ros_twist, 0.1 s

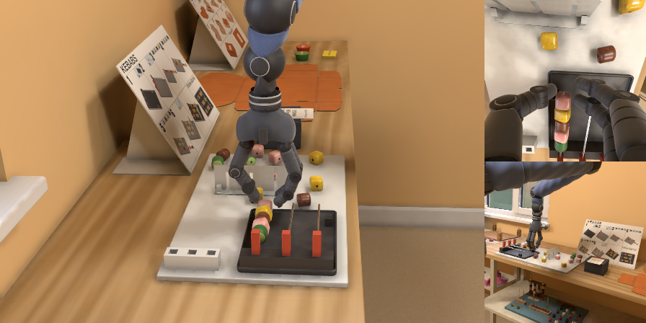R 624 119 70, 0 1 -100, -95 -30 -1, 27, tips 0 -25 176, 15 24 178, -15 24 178. Base. Camera 147 1182 651, 41 -82 -40, -90 -43 -4

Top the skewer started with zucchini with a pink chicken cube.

twist: {linear: {x: -0.047, y: 0.003, z: -0.002}, angular: {x: 0.00, y: 0.00, z: 0.00}}
gripper: {position: 0.024}
thumb: {thumb_x: 0.000, thumb_y: 0.000, thumb_z: 0.000}
index: {index_x: 0.000, index_y: 0.000, index_z: 0.000}
middle: {middle_x: 0.000, middle_y: -0.012, middle_z: 0.001}
cmd_vel: {linear: {x: 0.000, y: 0.000}, angular: {z: 0.00}}
